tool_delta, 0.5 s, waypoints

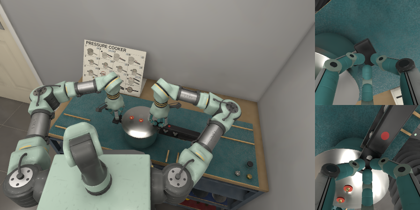R 59 797 558, 0 100 0, -29 0 -96, 10, tips 0 -13 146, 12 7 146, -11 6 146. L -161 832 622, 0 100 0, -97 0 26, 12, tips 0 15 146, 12 -7 147, -12 -7 147. Base. Camera 976, 5 76 64, 100 -7 0

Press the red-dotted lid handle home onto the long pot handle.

R500501512500500500500t500501500i498499499m502499499 L500500500500500500501t500501500i500500500m500500500 B500500500
